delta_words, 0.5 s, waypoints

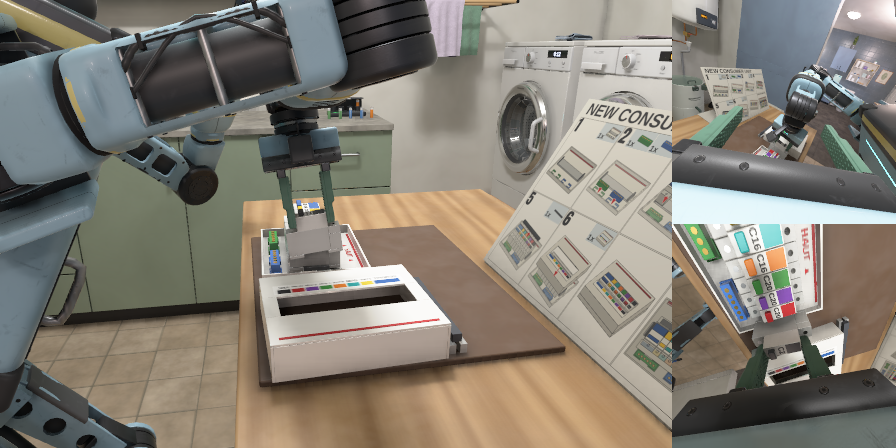R -38 233 691, 15 95 -26, 98 -12 14, 44. L -119 2 905, 58 7 -81, -81 -7 -59, 110. Base. Camera 344, 0 33 94, 100 1 0

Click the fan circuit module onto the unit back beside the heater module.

R left 2 down 8 away 7 tipaway 0 close 9 L right 1 B500500500
